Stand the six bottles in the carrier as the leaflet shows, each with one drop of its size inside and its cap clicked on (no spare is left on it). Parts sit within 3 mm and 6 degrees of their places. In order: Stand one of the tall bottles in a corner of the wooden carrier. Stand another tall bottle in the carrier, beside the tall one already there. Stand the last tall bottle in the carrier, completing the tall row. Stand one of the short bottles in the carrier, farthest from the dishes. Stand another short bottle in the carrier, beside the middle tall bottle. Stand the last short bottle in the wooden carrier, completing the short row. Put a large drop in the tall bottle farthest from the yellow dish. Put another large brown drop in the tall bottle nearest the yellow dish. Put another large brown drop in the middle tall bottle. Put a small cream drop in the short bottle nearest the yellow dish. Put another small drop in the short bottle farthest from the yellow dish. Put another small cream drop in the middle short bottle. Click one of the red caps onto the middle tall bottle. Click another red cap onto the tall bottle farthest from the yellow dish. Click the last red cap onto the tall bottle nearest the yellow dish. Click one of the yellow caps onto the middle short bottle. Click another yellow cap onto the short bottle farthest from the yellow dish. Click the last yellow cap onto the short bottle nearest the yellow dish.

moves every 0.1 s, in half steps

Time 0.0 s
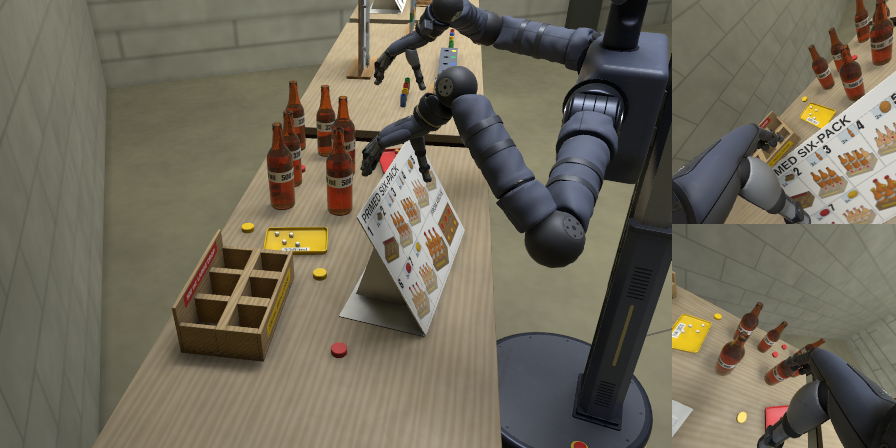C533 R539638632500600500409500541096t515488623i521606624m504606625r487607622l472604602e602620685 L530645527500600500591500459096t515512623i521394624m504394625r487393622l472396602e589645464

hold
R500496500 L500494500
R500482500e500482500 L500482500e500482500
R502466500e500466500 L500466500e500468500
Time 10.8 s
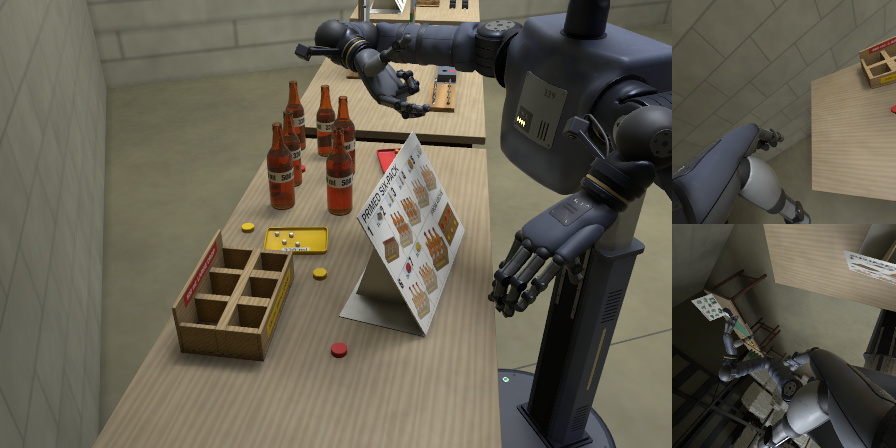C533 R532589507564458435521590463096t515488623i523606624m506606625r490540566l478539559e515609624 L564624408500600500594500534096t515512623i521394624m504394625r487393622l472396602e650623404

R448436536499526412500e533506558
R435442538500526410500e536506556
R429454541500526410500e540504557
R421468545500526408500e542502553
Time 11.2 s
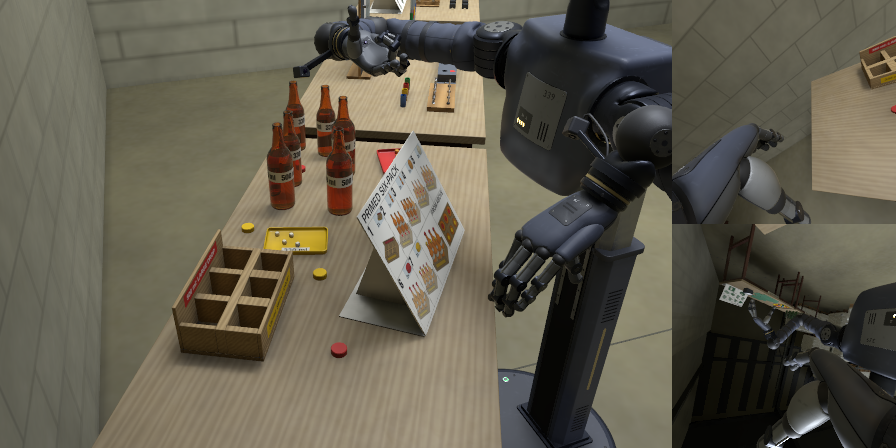C533 R514574517502432427569554452096t515488623i523606624m506606625r490540566l478539559e523609636 L564624408500600500594500534096t515512623i521394624m504394625r487393622l472396602e649623403

R417482548501524406500e543502549
R414496554501522406500e545498548
R413510556500522408500e547494548
R416524561500522408500e549496542
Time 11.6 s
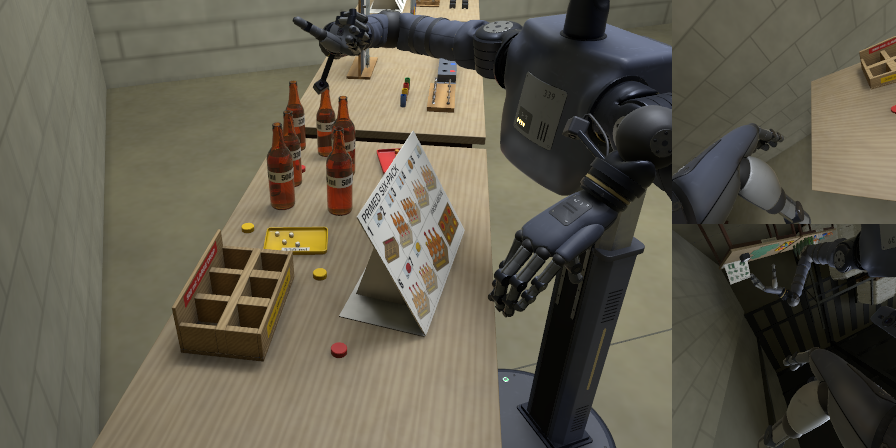C533 R493575529445452431579498438096t515488623i523606624m506606625r490540566l478539559e533608647 L564624408500600500594500534096t515512623i521394624m504394625r487393622l472396602e649623403

R417534567500526410500e552494543
R412542580499532412500e555486542
R411548598501540414500e559480542
R417552616504544419500
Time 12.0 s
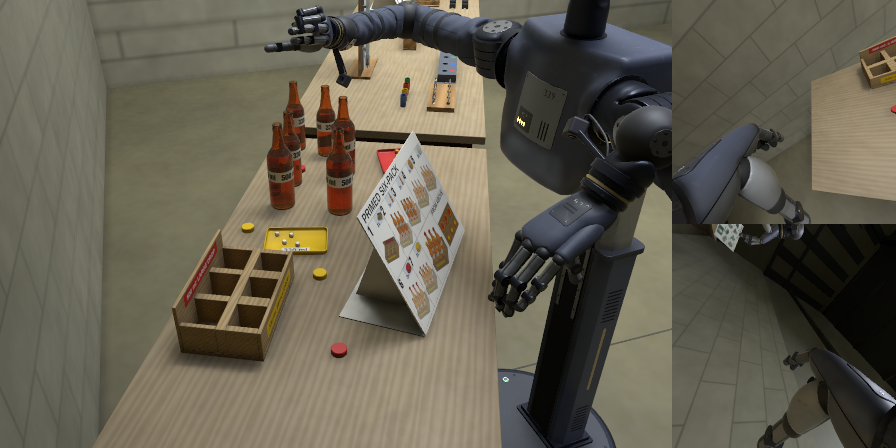C533 R472587549413503451543455421096t515488623i523606624m506606625r490540566l478539559e545605657 L564624408500600500594500534096t515512623i521394624m504394625r487393622l472396602e649624403

R434552625505546425500
R454550627504544431500
R477548626501540435500
R499548618499536436500e562490525
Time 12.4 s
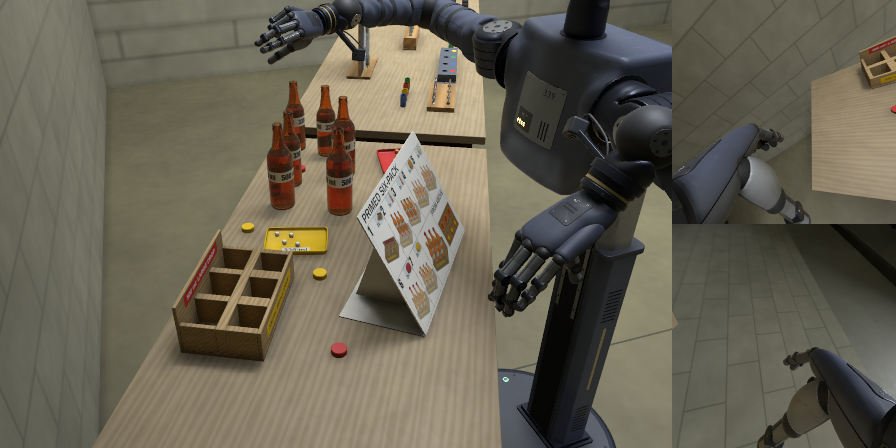C533 R464599575414545477495447415096t515488623i523606624m506606625r490540566l478539559e560601664 L564624408500600500594500534096t515512623i521394624m504394625r487393622l472396602e649623403

R517546608496530440500e559498520
R532544596493526442500e556500515
R542544584495524446500e553500513
R549544573496520450500e549504510
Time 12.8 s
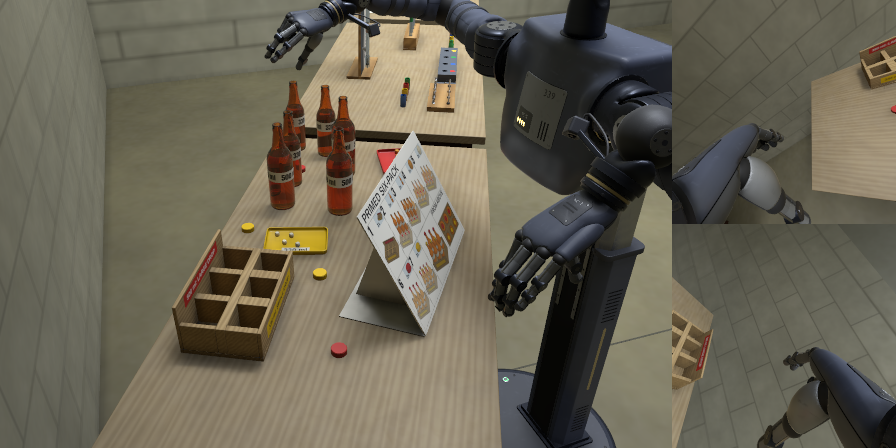C533 R473612599442581490452456424096t515488623i523606624m506606625r490540566l478539559e573601667 L564624408500600500594500534096t515512623i521394624m504394625r487393622l472396602e649623403

R553544562495514452500e542504506
R552546553499510455500e536504505
R550548545502506460500e528504504
R547550538505502464500e522510504
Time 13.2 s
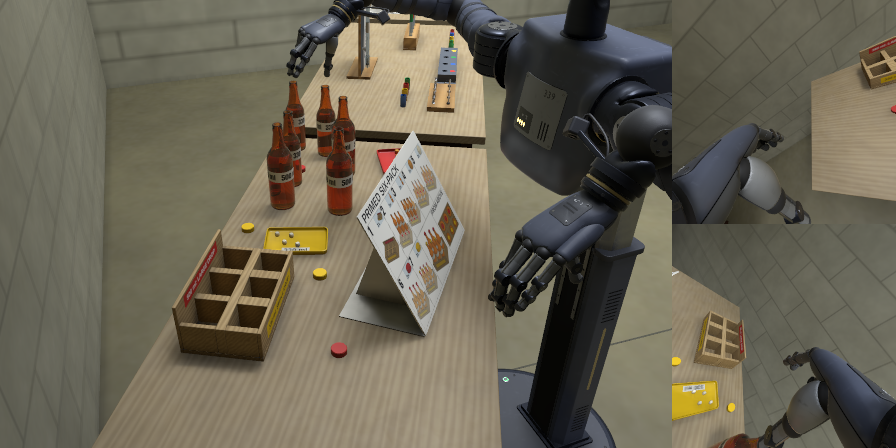C533 R486623611470595493436474428096t515488623i523606624m506606625r490540566l478539559e582602668 L564624408500600500594500534096t515512623i521394624m504394625r487393622l472396602e649623403

R544550533506500469500e516510503
R539548528506498473500e512506502
R536544524507496475500e509508498
R533538521506496479500e504508499
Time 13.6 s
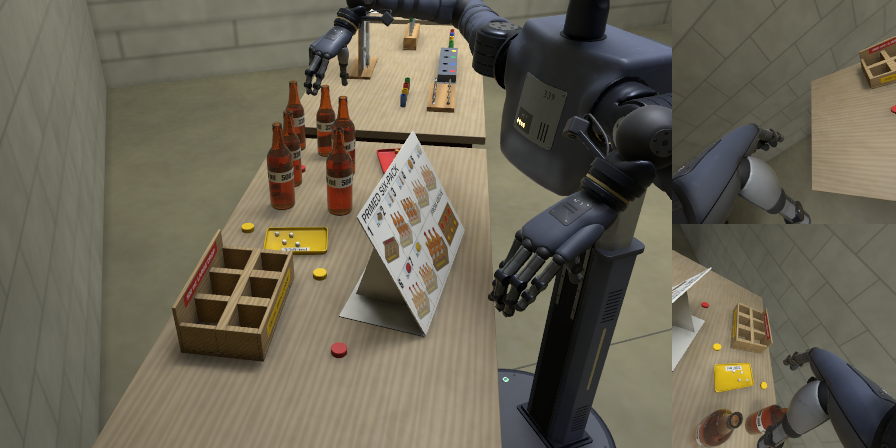C533 R496634617490599497433491426096t515488623i523606624m506606625r490540566l478539559e585604669 L564624408500600500594500534096t515512623i521394624m504394625r487393622l472396602e649624403

R525530517506496483500e504506499
R520524512505496487500e500506498
R515518507504496491500
R509512504503498495500
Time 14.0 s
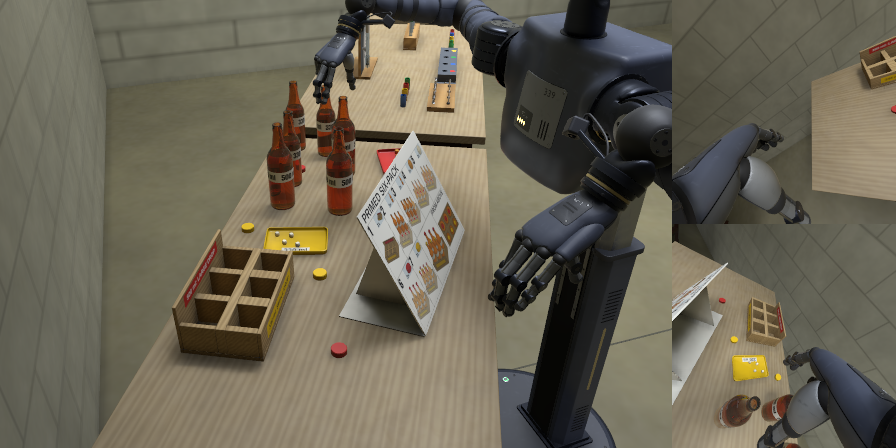C533 R500639619499600500435499424096t515488623i523606624m506606625r490540566l478539559e586605669 L564624408500600500594500534096t515512623i521394624m504394625r487393622l472396602e649623404

R505504503
hold
R500500500
hold
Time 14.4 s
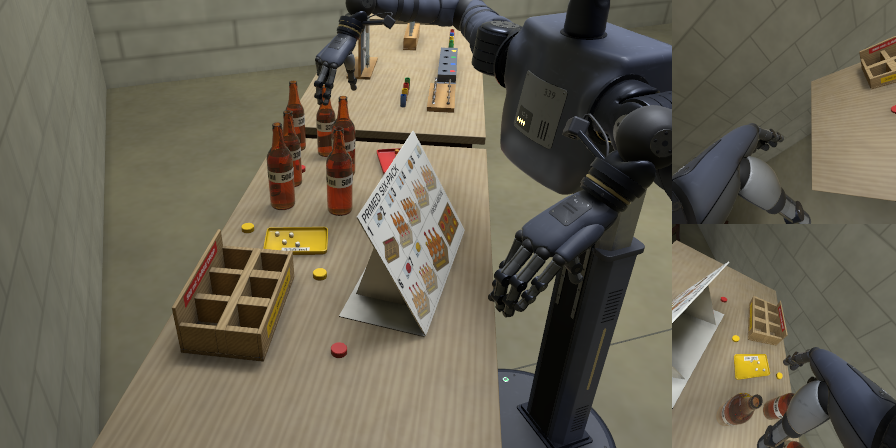C533 R500639620500600500435500424096t515488623i523606624m506606625r490540566l478539559e586605669 L564624408500600500594500534096t515512623i521394624m504394625r487393622l472396602e649623404

Rt500501500i500498501m500499500
R500508500t500509501i500492501m500491500
R500522500t500512501m500488500
R500536500t500507501i501495500m500490500
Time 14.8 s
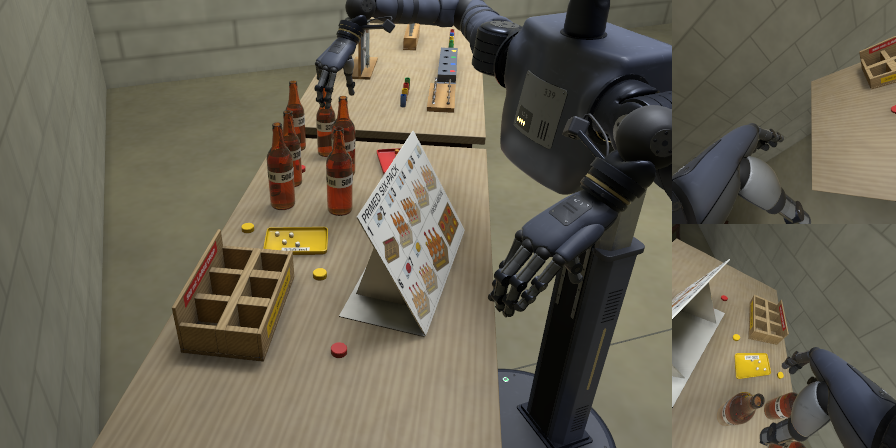C533 R500643620500600500435500424084t515498624i523598625m506596625r490540566l478539559e586605669 L564624408500600500594500534096t515512623i521394624m504394625r487393622l472396602e649623404

R500548500t500503500i501496500
R500546500t500503501i500497500
R500534500t501518501i499491501m500492500r500501498l501501498
R500520500t500505501i500498501m500497500r500501500l501500500
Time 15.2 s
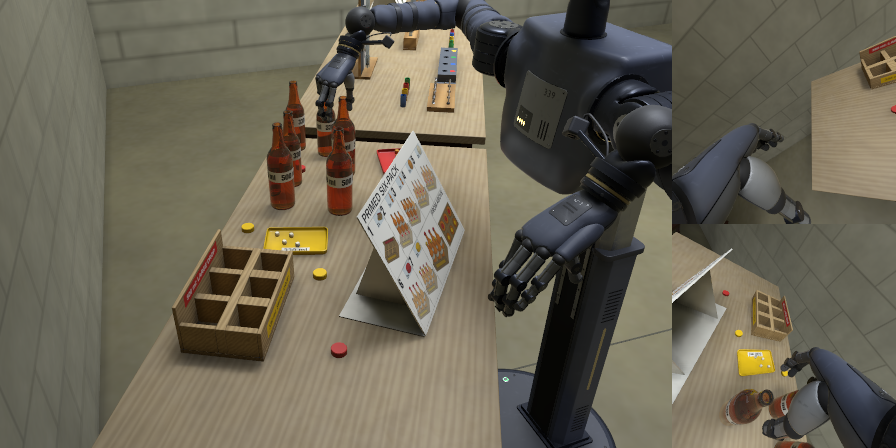C533 R500652620500600500435500424067t515508626i523591626m506589625r490540565l479539558e587605669 L564624408500600500594500534096t515512623i521394624m504394625r487393622l472396602e649623404

Rt500513500i500493501m500493500r500500498l500501498
Rt500491499i500503499m500505500r500500501l500500501
Rm500505500
Rt500493499i500504499m500501500
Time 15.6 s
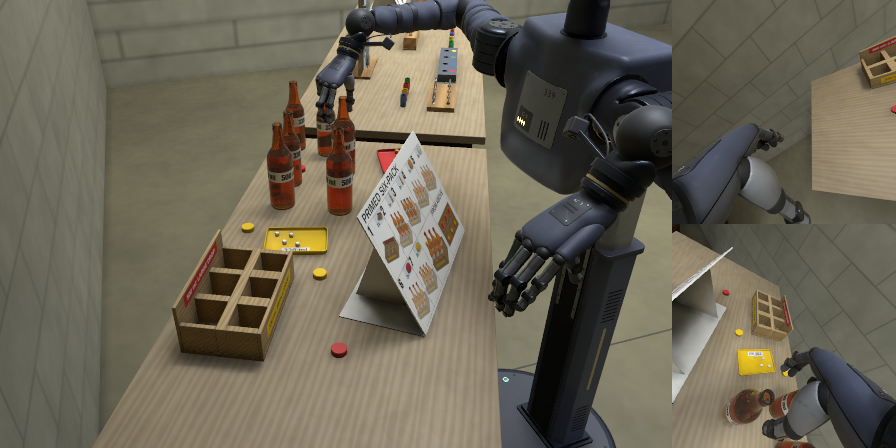C533 R500652620500600500435500424075t515503625i523593626m506592625r490540566l479539559e587604669 L564624408500600500594500534096t515512623i521394624m504394625r487393622l472396602e649623404

R502512498t500508499i500493500m500488500
R503530496i500488500e502504500
R503546496t500511500i500489500m500488500e502504500
R503554496t500511500i500489500m500488500e498504500 Le500500500
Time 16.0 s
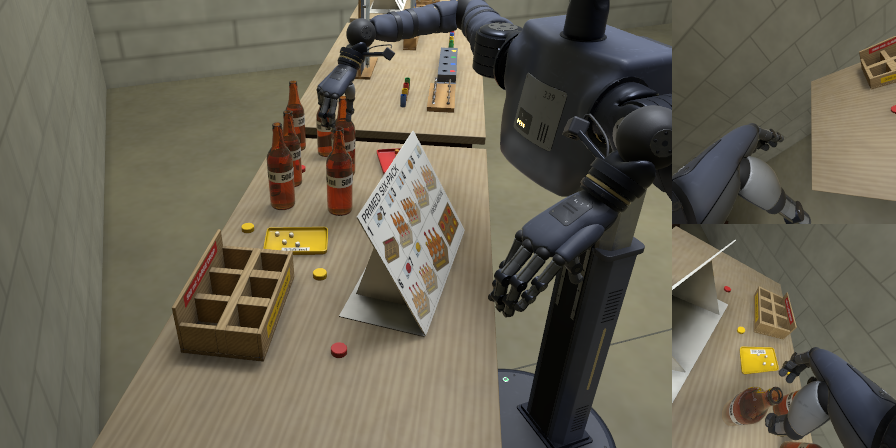C533 R501660619500600500435500424050t515514625i523581626m506577626r490540566l479539559e587605669 L564624408500600500594500534096t515512623i521394624m504394625r487393622l472396602e649624403

R502544498t500510500i500488500m500488500
R500526500t500509500i500488500m500487500
R502514500t500509500i500487500m500487500
Rt500510500i500488500m500494500
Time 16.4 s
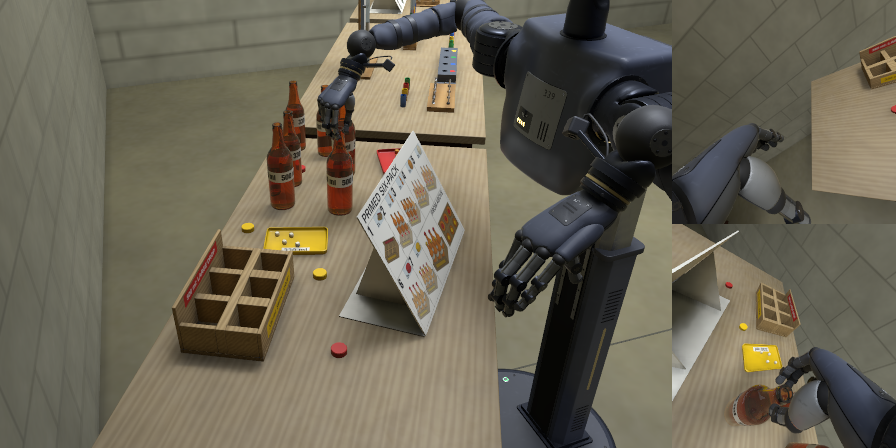C533 R501665619500600500435500424023t516526625i524564626m506562626r490540566l479539559e587605669 L564624408500600500594500534096t515512623i521394624m504394625r487393622l472396602e649623403

Rt500511500i500494500m500501499
Rt500503499i500498499m500495498
Rt500508497i499495498m500488496r500500498l500500498
Rt501512496i498491497m499485495r500500497
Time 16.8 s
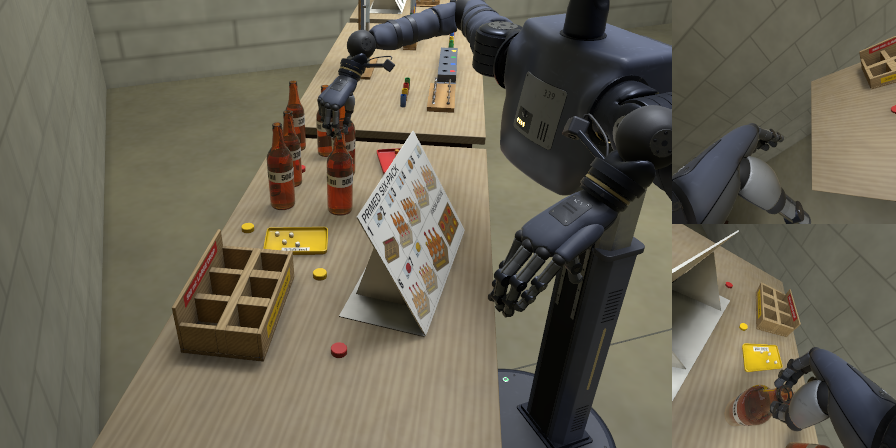C533 R501665619500600500435500424018t515528624i523560625m506562626r490540565l479539558e587605669 L564624408500600500594500534096t515512623i521394624m504394625r487393622l472396602e649623403

Rt501514496i499494498m499489496r500500497l501500497
Rt501516495i499494498m500488496r500500497
Rr500500497l501501498
R500496500r500500497l500500498
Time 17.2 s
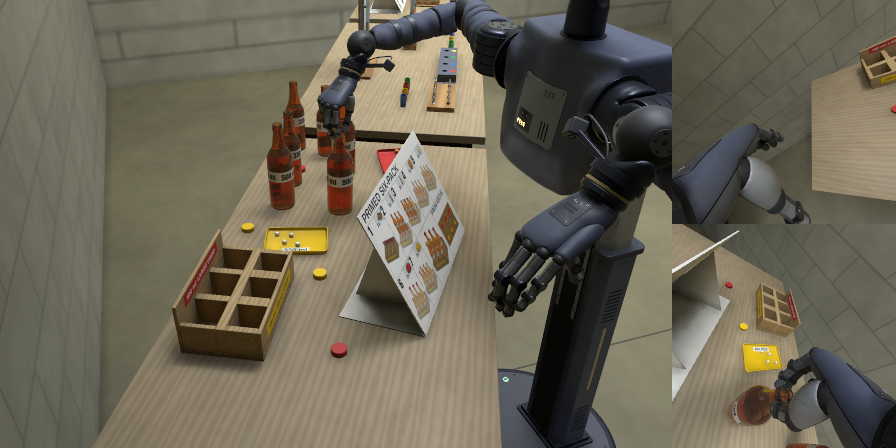C533 R501665619500600500435500424017t516528624i523559625m507561626r490540561l479540555e587605669 L564624408500600500594500534096t515512623i521394624m504394625r487393622l472396602e649623403

R500492500m499488495r500500497l500500498
R499484496
R494472489t501519494i499493498m499487494r500501497l500501498
R489462475500504500500t501521493m499486493l500501498
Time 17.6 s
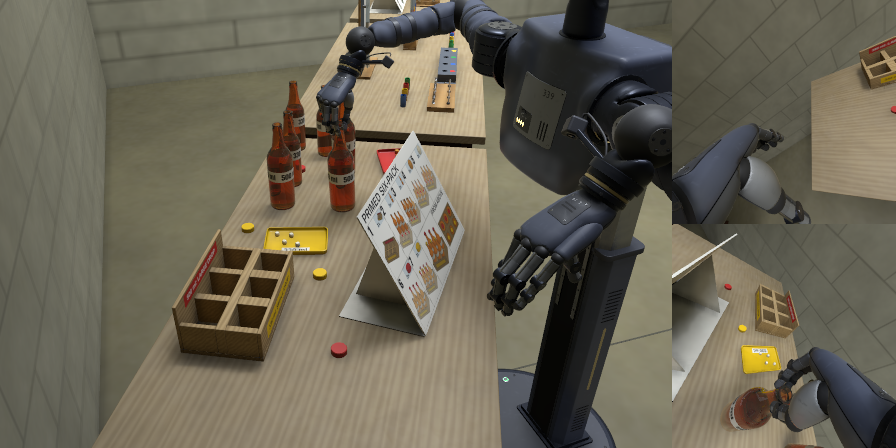C533 R500663618500600500435500424017t516528624i523559625m507561627r490541558l479540553e586605669 L563624408500600500594500534096t515512623i521394624m504394625r487393622l472396602e649623403

R483450462500506500500t501523492i499491497m498485493
R475448450500506500500r499501499l500501499
R468450436500508500500l500501499
R462454425500510500500r500501499
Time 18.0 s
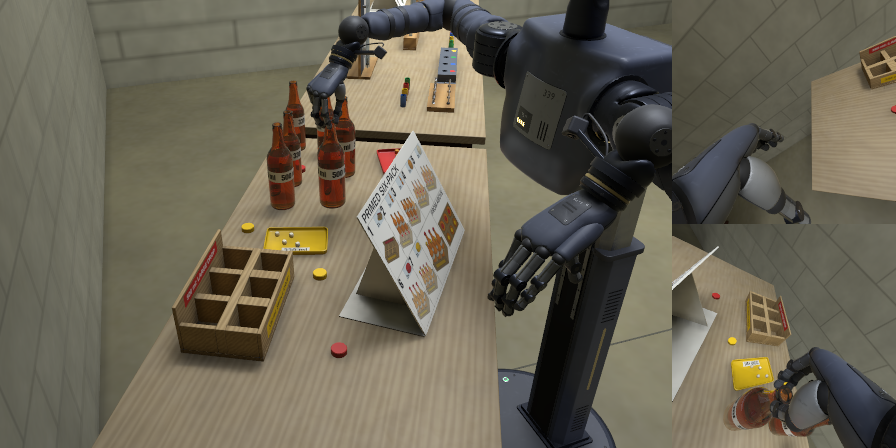C533 R494652605500600500430500428016t516529624i524558625m505561627r490542557l478541551e577604668 L563624408500600500594500534096t515512623i521394624m504394625r487393622l472396602e649623403

R459454418500512500500
R458456414500514500500
R457456412500514502500
R457458412500512502500
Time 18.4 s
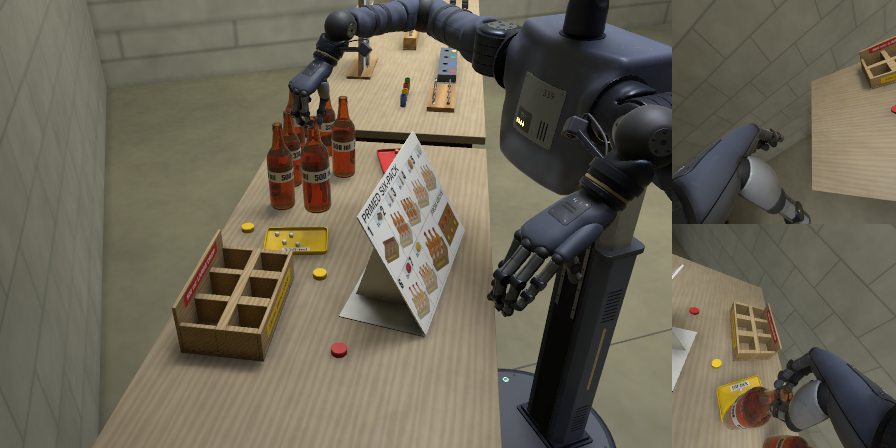C533 R484643586500600500424500435016t516529624i524558625m505561627r490542556l478542551e557603663 L563624408500600500594500534096t515512623i521394624m504394625r487393622l472396602e649623403

R456460414500512500500
R456466414500514500500e411486445
R455470411500514502500e414480440
R453474409502512502500
